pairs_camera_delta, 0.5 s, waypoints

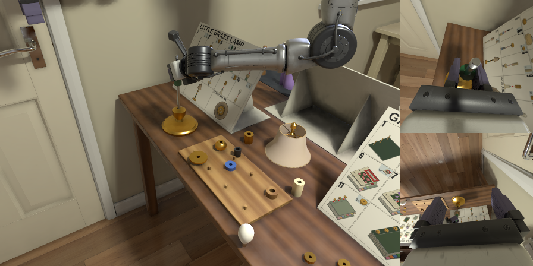R -447 -317 781, 0 81 59, -53 -50 68, 94. L -75 -196 950, -44 -2 90, 85 -31 42, 26. Base. Camera 615, 0 -81 -59

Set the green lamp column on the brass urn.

R: position x=+0 y=+0 z=+0 | L: position x=+0 y=+69 z=+52 rotation rx=+1.5 ry=-0.9 rz=+1.2 grip=-3 | base forward=-1 left=+0 turn_left=+0.0
